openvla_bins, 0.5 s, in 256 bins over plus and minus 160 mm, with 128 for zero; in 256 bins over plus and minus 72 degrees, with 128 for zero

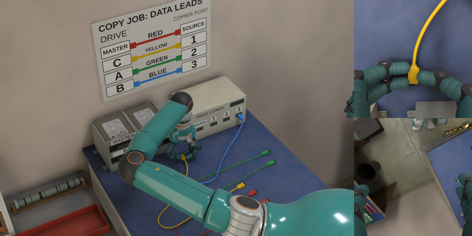R 551 -25 1536, 3 78 63, -100 5 -1, 126, tips 0 -75 146, 12 74 147, -12 74 147. L 20 135 1866, 3 78 63, -92 27 -29, 8, tips 0 13 129, 12 -12 130, -12 -12 130. Base. Camera 1290, -4 -78 -63

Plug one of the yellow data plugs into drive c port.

128 128 128 128 128 128 255 128 128 128 128 128 128 128 128 128 89 122 99 131 124 133 0 128 128 128 128 128 128 128 128 128 128 128 128
